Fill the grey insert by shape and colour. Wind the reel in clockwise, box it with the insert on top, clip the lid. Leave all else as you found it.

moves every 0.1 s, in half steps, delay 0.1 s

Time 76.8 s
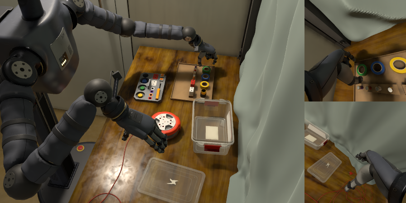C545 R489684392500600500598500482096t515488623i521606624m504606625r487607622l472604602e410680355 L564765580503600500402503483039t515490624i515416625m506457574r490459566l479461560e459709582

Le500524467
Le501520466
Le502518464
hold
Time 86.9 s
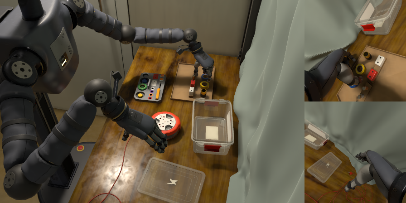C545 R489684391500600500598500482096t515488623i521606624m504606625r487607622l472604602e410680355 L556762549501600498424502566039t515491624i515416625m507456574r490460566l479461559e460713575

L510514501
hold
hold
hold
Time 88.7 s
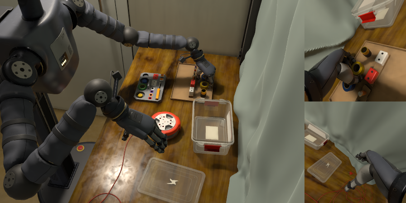C545 R489684392500600500598500482096t515488623i521606624m504606625r487607622l472604602e410680355 L558773549502600499424502565032t515486624i515422625m507456574r490460566l479461559e464713569

Lt500496500i500505500
Lt500496500i500505500
Lt501497500
Lt501491499i501509498m500500498r500500498l500500498
Lt502485498i502515497m500500497r500500497
Lt501484497m500500497l501500497
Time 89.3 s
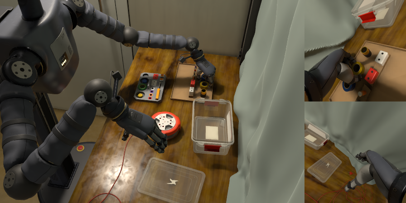C545 R489684392500600500598500482096t515488623i521606624m504606625r487607622l472604602e410680355 L558773549502600499424502565027t515483624i515426626m507456574r490460566l479461559e464712569

Lt501482497i502516497m500500497r500500497
Lt501483497m500500497r500500497l501500498
Lm500500497r500500497l500500498
Lt501486498i501514497m500500497r500500497l500500498
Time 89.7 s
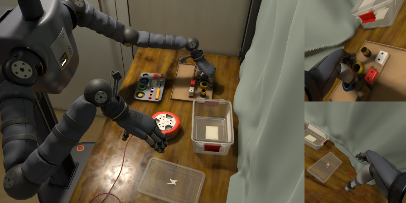C545 R489684392500600500598500482096t515488623i521606624m504606625r487607622l472604602e410680355 L558773549501600499424502565025t515482624i515427625m507456569r490460562l479460556e464712569

L500490500t500493499i500507499m500500497r500500497l500500498
L500474500m500500497l500499498
L492452500m500499498r500499498
L477432495i501508499l500499499
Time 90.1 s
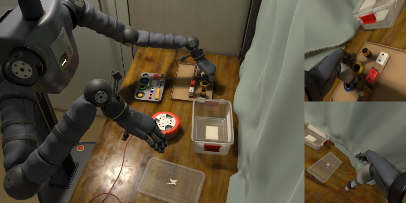C545 R489684392500600500598500482096t515488623i521606624m504606625r487607622l472604602e410680355 L559771549502600499424502565026t515483624i515426625m507456566r490460559l479460553e463712570

L453438492500502500500t501491499m500499499r500499499l500499499
L421462486499504501500t501490498i502510498r499499499
L400486482499506501500t501488498i502512497m500500499l500499499
L393496481499506501500t501487498i502514497m500500499r500499499e413530540
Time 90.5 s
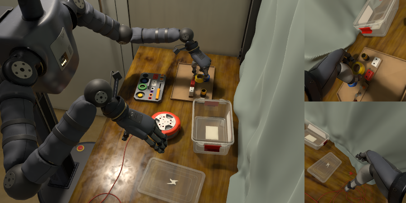C545 R489684391500600500598500482096t515488623i521606624m504606625r487607622l472604602e410680355 L548759547502600499425502566027t515482624i515426626m507455564r490459558l478459552e453716579

L393500481499506501500t501485498i501515497r500499499
L394502480499506501500t501483497i501516497
L394502480499506501500i502516497r500499499
L394502480499506501500
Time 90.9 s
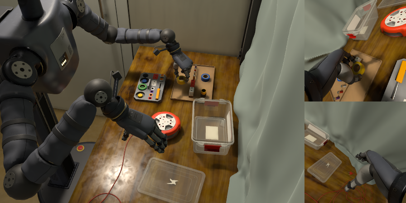C545 R489684392500600500598500482096t515488623i521606624m504606625r487607622l472604602e410680355 L525758543502600499428503569026t515482624i514427625m507455563r490458557l478458551e434721587

L393502481499506501500
L393502481500506500500e416498521
L396502481501506501500e416496516
L396500481500506503500e417490514
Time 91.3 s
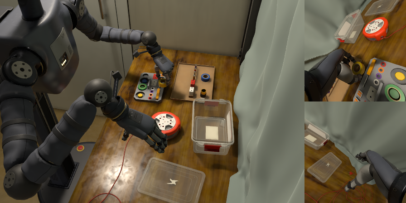C545 R489684392500600500598500482096t515488623i521606624m504606625r487607622l472604602e410680355 L502758538503600498431503572026t515482624i515427625m507455563r490457556l478458551e416721594

L403502482
L413508483499504501500
L434514486500504500500
L461520492t501486498i501513497m500500499
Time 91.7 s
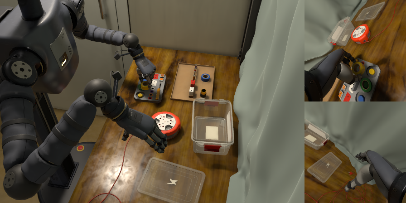C545 R489684392500600500598500482096t515488623i521606624m504606625r487607622l472604602e410680355 L481759534502600498433503574026t515482624i515427625m507455563r490457556l478458551e398718596

L481520497t501487498i501512498
L493512499500502503500t501492499i501507499
Lm500500501
Lr500500501
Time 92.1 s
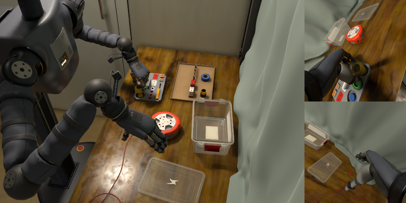C545 R489684392500600500598500482096t515488623i521606624m504606625r487607622l472604602e410680355 L475763533501600498434502575026t515482624i515427625m507455562r490457556l478458551e393717596

hold
L501506501
L503518500
L504528498
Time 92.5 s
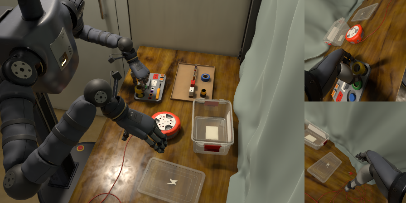C545 R489684392500600500598500482096t515488623i521606624m504606625r487607622l472604602e410680355 L475764533501600498434502575027t515483624i515426626m507455563r490457557l478458551e393717596

L503534500
L500530500
L499522499
L500512500
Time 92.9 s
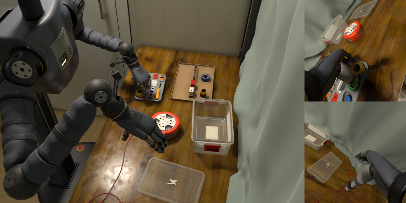C545 R489684392500600500598500482096t515488623i521606624m504606625r487607622l472604602e410680355 L475770533501600498434502575027t515483624i515426626m507455563r490457557l478458551e393718594

L500504500
hold
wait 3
L501500499
hold
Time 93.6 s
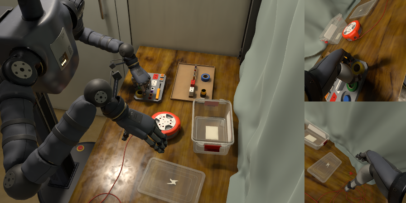C545 R489684392500600500598500482096t515488623i521606624m504606625r487607622l472604602e410680355 L475771533501600498434502575027t515483624i515426626m507455563r490457557l478458551e393719594

hold
hold
L500502500
L500506500
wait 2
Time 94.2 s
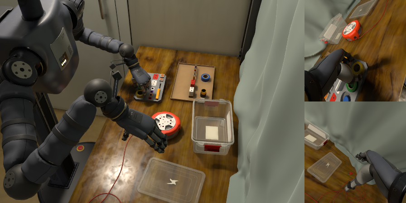C545 R489684392500600500598500482096t515488623i521606624m504606625r487607622l472604602e410680355 L476772533501600498434502575027t515483624i515426626m507455563r490457557l478458551e393719594

hold
L500498500t500496500i500504500
L500496500t500501500i500501500
Lt500501500i500499500
Lt500503500i500497500
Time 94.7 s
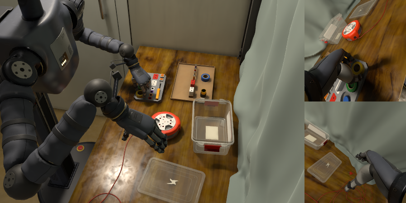C545 R489684392500600500598500482096t515488623i521606624m504606625r487607622l472604602e410680355 L476772533501600498434502575029t515484624i515426626m507455563r490457557l478458551e393719594

Lt500503500i500496500
Lt500506500i500493500m500501503r500500502l500501501
Lt500503500m500501506r500502503l501502505
Lm500500506r500503504l500501503
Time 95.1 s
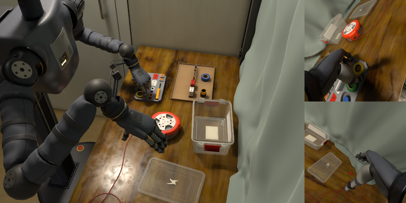C545 R489684392500600500598500482096t515488623i521606624m504606625r487607622l472604602e410680355 L476772533501600498434502575035t515488624i515420626m507456565r490458558l478459552e393719594

L500496500t501502500i500497500m500500506r500502504l501502503
L500482500m500500505r500502503l501502503
L501466501t500501500r500500502
L517454508500494500500r500500502l500500502e510502501
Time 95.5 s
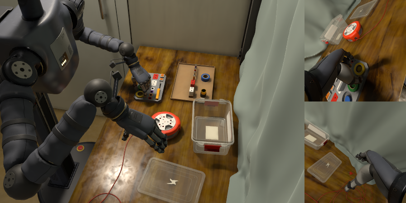C545 R489684392500600500598500482096t515488623i521606624m504606625r487607622l472604602e410680355 L476769533501600498434502575039t515490624i515416626m507456573r490461563l479461557e393719594

L539450514500488500500r500500502
L565468524500482500500m500500501r500500502l500500501
L585488531500476500500l500500501
L594500534500474500500r500499501l500500501
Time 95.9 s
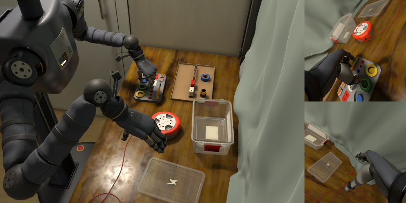C545 R489684391500600500598500482096t515488623i521606624m504606625r487607622l472604602e410680355 L486761537501600498427502568039t515490624i515416626m507456574r490461565l479461558e399720594

L594500534500474500500
L592500535500472500500
L592500535501472499500
L594500534501474499500
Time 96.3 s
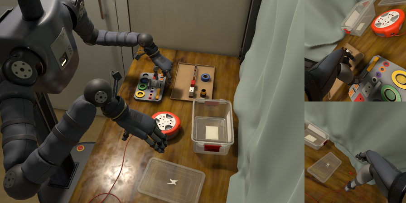C545 R489684392500600500598500482096t515488623i521606624m504606625r487607622l472604602e410680355 L507761545501600498414502551039t515490624i515416626m507456574r490460566l479461559e412724589

L594500534501474499500e563512466
L594500534501472499500
L592498532501472499500
L591498534501474499500
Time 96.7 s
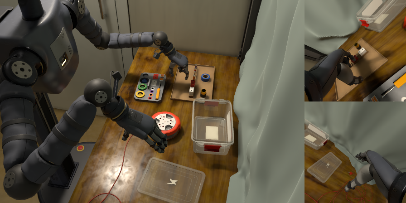C545 R489684392500600500598500482096t515488623i521606624m504606625r487607622l472604602e410680355 L528761552501600499406502533039t515490624i515416626m507456574r490460566l479461559e427726582

L591500534501474499500
L594500534501474499500
L592500532500474497500
L579504529501476499500
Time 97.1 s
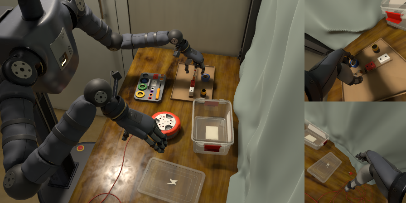C545 R489684392500600500598500482096t515488623i521606624m504606625r487607622l472604602e410680355 L548761559501600499401502514039t515490624i515416626m507456574r490460566l479461559e443724576

L565510524501480499500
L543516515501488499500
L523518510501494499500
L509514505
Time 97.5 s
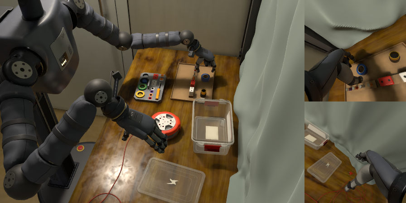C545 R489684391500600500598500482096t515488623i521606624m504606625r487607622l472604602e410680355 L561763564501600499400501501039t515490624i515416626m507456574r490460566l479461559e456719570

hold
hold
hold
L500520500
L503538500
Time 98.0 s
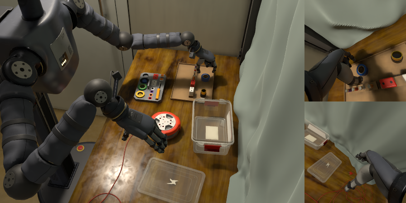C545 R489684392500600500598500482096t515488623i521606624m504606625r487607622l472604602e410680355 L561765564502600500400502501039t515490624i515416626m507456574r490460566l479461559e456719569

L501540499
L500532500
L499520501
hold
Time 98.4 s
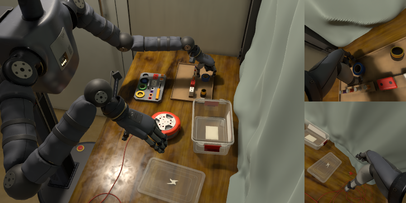C545 R489684392500600500598500482096t515488623i521606624m504606625r487607622l472604602e410680355 L562773564502600500400502501039t515490624i515416626m507456574r490460566l479461559e457719567

hold
Li500500499
Lt500496500i500503500
Li500504500
Lt500496500i500505500
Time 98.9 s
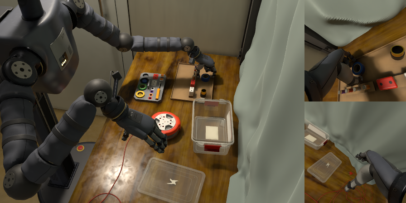C545 R489684392500600500598500482096t515488623i521606624m504606625r487607622l472604602e410680355 L562773564502600500400502501039t515490624i515416625m507456574r490460566l479461559e457719567

Lt500496500i500505500
Li500505500
Lt500497500i500505500
Lt501496500i500505500
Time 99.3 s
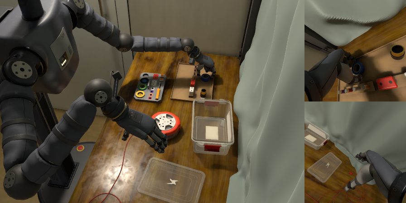C545 R489684392500600500598500482096t515488623i521606624m504606625r487607622l472604602e410680355 L561774564502600500400502501030t515485624i515422625m507456574r490460566l479461559e457719567

Li500505500
Lt501500500i500501500
Lt500495499i500506499m500500499
Lt500488498i501512498m500500497r500500497l501499498
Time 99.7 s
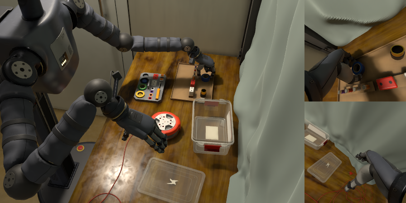C545 R489684392500600500598500482096t515488623i521606624m504606625r487607622l472604602e410680355 L562773564502600500400502501027t515483625i515426626m507456574r490460566l479461559e457719567

Lt501483497i502516497
Lm500500497l501500497
Lt501483497i502516496m500500497r500500497l500500498
Lm500500497l500500498
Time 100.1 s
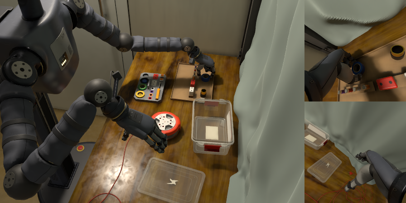C545 R489684392500600500598500482096t515488623i521606624m504606625r487607622l472604602e410680355 L562773564502600500400502501025t515482624i515427625m507456571r491460563l479460557e457719567

Lm500500497r500500497l500500498
Lm500500497r500500497l500499498
L500498500
L500484500m500500497r499499497l500499498
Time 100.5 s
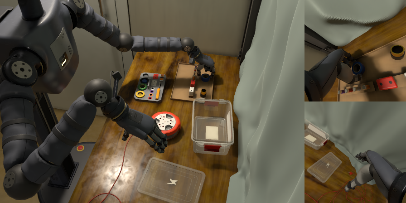C545 R489684392500600500598500482096t515488623i521606624m504606625r487607622l472604602e410680355 L562773564502600500400502501025t515482624i515428625m507456567r491460560l479460554e457719567

L497464500
L487442499m500500497l500499498
L470430500500498500500
L439448499m500499498r500498499
